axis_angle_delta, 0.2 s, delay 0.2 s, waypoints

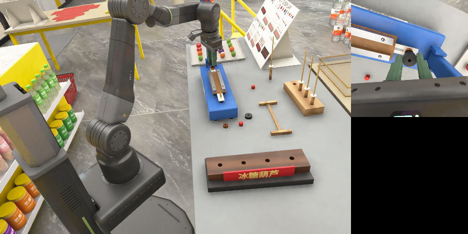R 646 1 111, 5 5 -100, 37 93 6, 27. Base. Camera -206 -726 664, 50 63 -60, 70 -70 -15

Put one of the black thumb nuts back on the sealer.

position: 0.0 0.0 -0.9; rotation: -0.06 0.94 -0.32 0.2; gripper: 0.0
base: 0.0 0.0 0.0
